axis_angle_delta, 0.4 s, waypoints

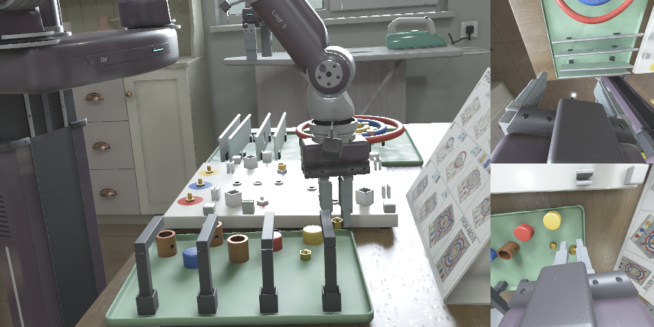R 555 -100 62, 1 0 -100, 91 42 1, 17. L 174 529 252, 0 0 -100, 0 -100 0, 94. Base. Camera 767 -855 383, -41 87 -28, 91 41 -7

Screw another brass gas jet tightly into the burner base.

right position: -3.4 8.5 1.7; rotation: 0.00 0.02 1.00 30.6; gripper: 1.2
left position: 0.0 0.0 0.0; rotation: 0.74 -0.67 -0.02 0.1
base: 0.0 0.0 0.0
